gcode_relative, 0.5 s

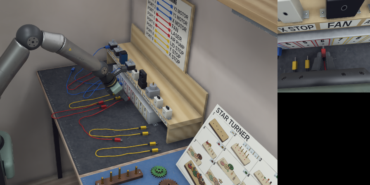R 148 -659 42, 5 -57 -82, -100 -8 0, 12. Camera -1267 -195 1025, 79 -30 -54, -33 -94 4

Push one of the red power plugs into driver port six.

G91 G1 X1.6 Y-26.6 Z-0.1 A0.0 B0.0 C0.0 S0.0
